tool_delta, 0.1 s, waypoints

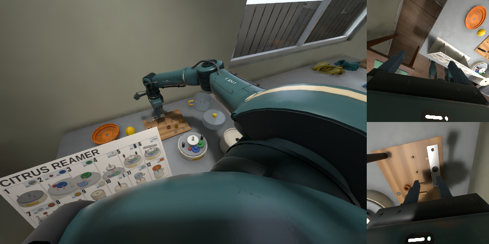R -157 508 527, -2 100 -2, -47 1 88, 42. L -552 131 65, 0 100 0, 74 0 67, 110. Base. Head -42 48. Camera 1383, 0 74 67, 100 0 0

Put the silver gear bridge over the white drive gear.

R512525531499499505500 L500500501500500500500 B500500500 E503498
